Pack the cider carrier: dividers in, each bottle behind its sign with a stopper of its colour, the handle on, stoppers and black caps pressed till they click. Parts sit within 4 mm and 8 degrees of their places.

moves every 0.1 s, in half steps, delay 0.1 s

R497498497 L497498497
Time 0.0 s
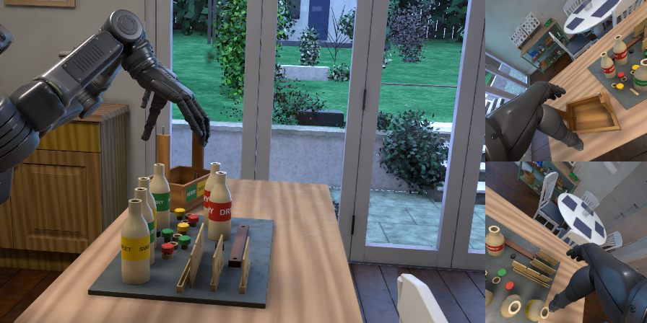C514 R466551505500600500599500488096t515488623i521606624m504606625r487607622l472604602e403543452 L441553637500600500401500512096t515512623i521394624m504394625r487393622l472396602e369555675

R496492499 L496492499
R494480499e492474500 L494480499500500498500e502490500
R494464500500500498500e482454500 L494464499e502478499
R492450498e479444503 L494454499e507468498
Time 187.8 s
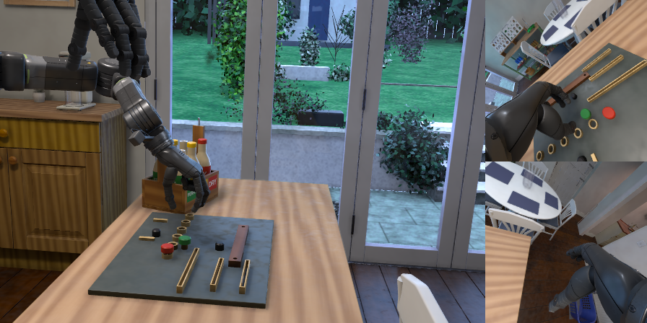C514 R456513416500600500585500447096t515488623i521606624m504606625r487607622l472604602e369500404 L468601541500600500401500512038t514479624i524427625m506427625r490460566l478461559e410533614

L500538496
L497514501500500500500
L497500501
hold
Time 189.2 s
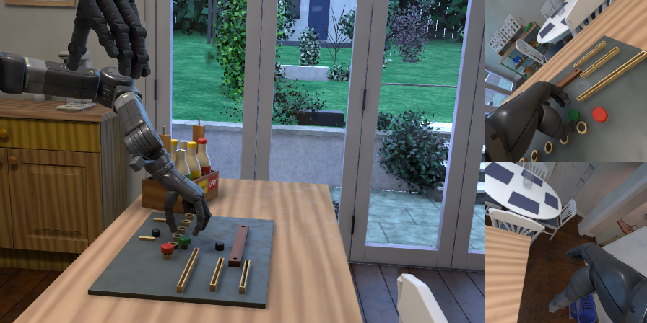C514 R456512416500600500585500447096t515488623i521606624m504606625r487607622l472604602e369500404 L468612539500600500401500512038t514479624i524427625m506427625r490460566l478461559e411538610

L497524501i500505500m500504500
L499512502t500496500i500505500m500504500
L497504501i500505500m500504500
Lt500497500i500505500m500504500
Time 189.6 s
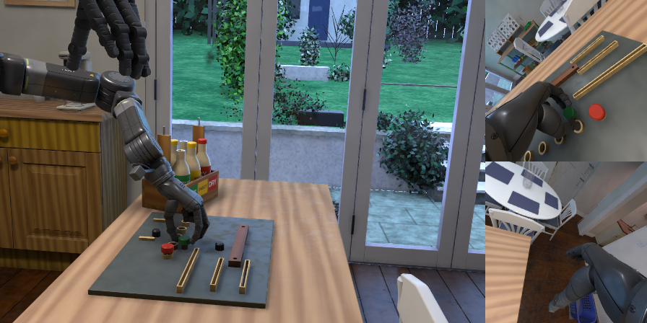C514 R456512416500600500585500447096t515488623i521606624m504606625r487607622l472604602e369500404 L468617539500600500401500512028t515475624i524433625m506432625r490460566l478461559e411541609

Lt500497500i500505500m500504500
Lt500501500i500500499m500504500
Lm500505500
Lt500494499i499504499m500501499
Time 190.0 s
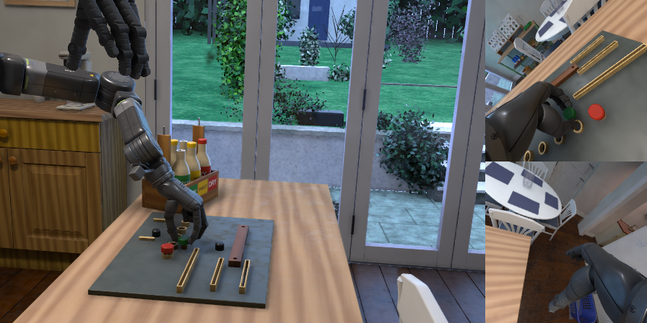C514 R456512416500600500585500447096t515488623i521606624m504606625r487607622l472604602e369500404 L468617539500600500401500512025t515476624i524436625m506436625r490460566l478461559e411541609

Lt501486497i499508499m500503498r500500497l501499498
Lt501488498i499506500m500501499
Lt501489498i499506499m500504499r500500497l501499497
L499494502t501488497i499507498m500505498r500500497l501500498
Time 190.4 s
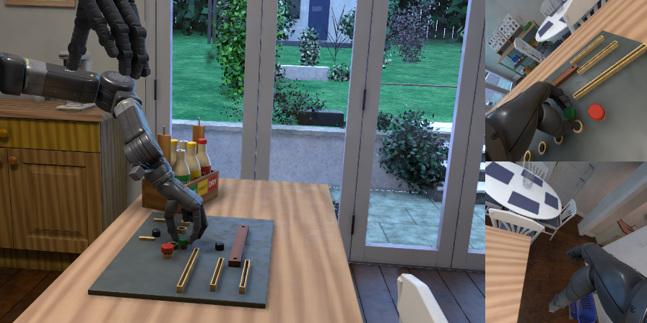C514 R456512416500600500585500447096t515488623i521606624m504606625r487607622l472604602e369500404 L468617539500600500401500512023t515473624i524437626m506435625r490460563l479460558e411541609

L500472507t501487497i499509497m500507498l500500498
L500448519r500500497l500500498
L500438549r500500497l500500498e481462542
L502442578e464462563
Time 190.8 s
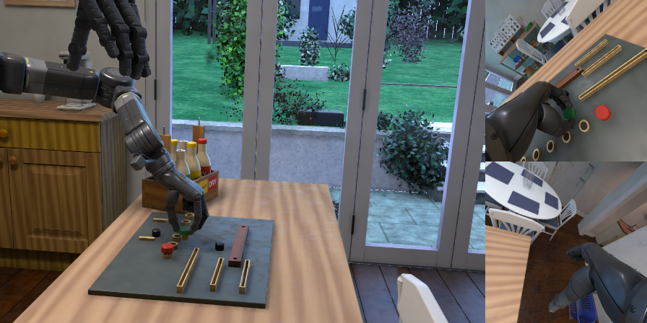C514 R456512416500600500585500447096t515488623i521606624m504606625r487607622l472604602e369500404 L468612540500600500401500512022t515473624i524437626m507436625r490460561l479460555e410538612

L502448593t502486497m499505498r500499497l500499498e454470568
L504450598e453468563
L504454601
L504454598r500499499l500499498
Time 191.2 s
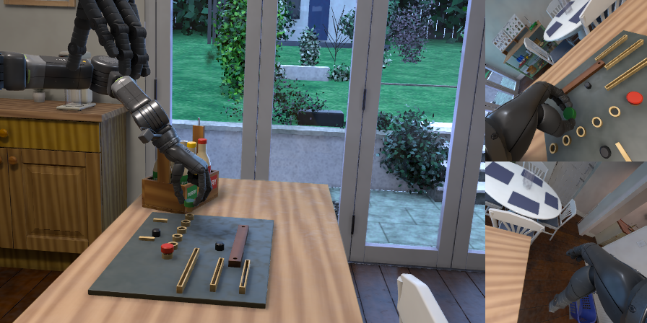C514 R456512417500600500585500447096t515488623i521606624m504606625r487607622l472604602e369500404 L469599562500600500401500512022t515474624i524438626m506436625r490459557l478459553e401531626

L503456595
L504456598
L501456599r499499499
L499454598
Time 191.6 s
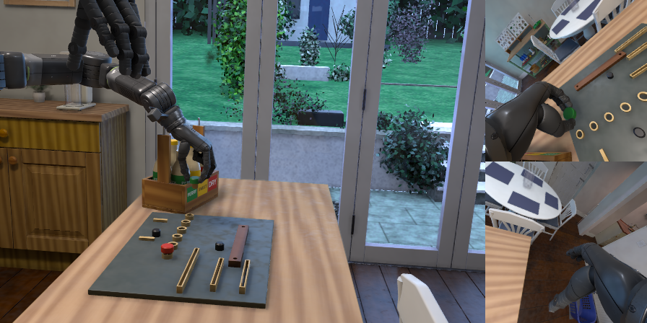C514 R456512417500600500585500447096t515488623i521606624m504606625r487607622l472604602e369500404 L471590583500600500401500512022t515473624i524437626m506436625r490459557l478458551e389527637

L496454598
L492454598
L485454594
L477452591
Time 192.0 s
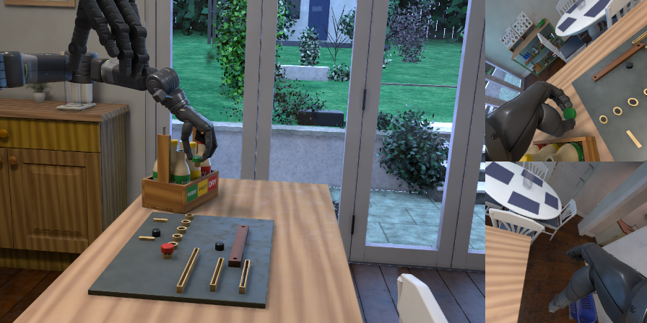C514 R456512417500600500585500447096t515488623i521606624m504606625r487607622l472604602e369500404 L470581604500600500401500512022t515473624i524437626m506436625r490458556l478458551e378526644

L456452576
L438460560
L442478537
L459496522t502484496i498509497m500506498r500499500
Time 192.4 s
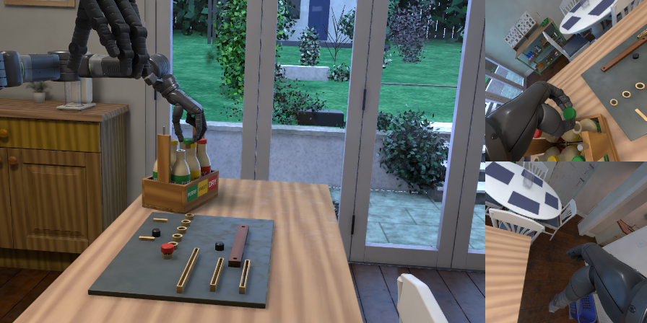C514 R456512417500600500585500447096t515488623i521606624m504606625r487607622l472604602e369500404 L460572620500600500401500512022t515473624i524437626m506436625r490458556l478458551e364527650

L479502508i498510497
L493500500
hold
hold
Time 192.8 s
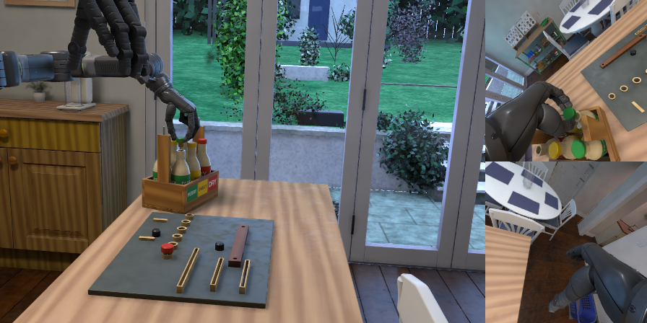C514 R456512417500600500585500447096t515488623i521606624m504606625r487607622l472604602e369500404 L456573622500600500401500512022t515473624i524437626m506436625r490457556l478458551e358527651

hold
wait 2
L498496496
hold
hold
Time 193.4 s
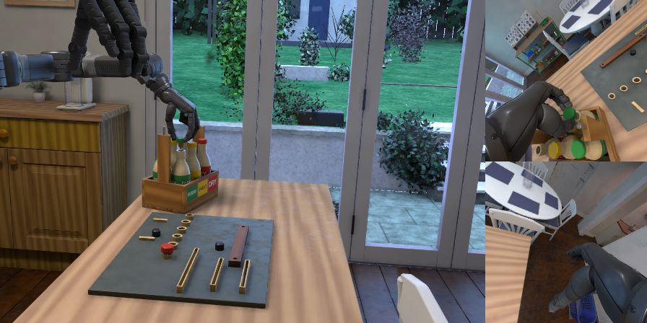C514 R456512417500600500585500447096t515488623i521606624m504606625r487607622l472604602e369500404 L456573621500600500401500512022t515473624i524437626m506436625r490457556l478458551e358527651

hold
L498504499499500497500t504474491i498515495m500511496l501500501
L498512499496500495500t505462483i497521491m499517492
L498516499t506460482i496522491
L498516499i495523490m499518491
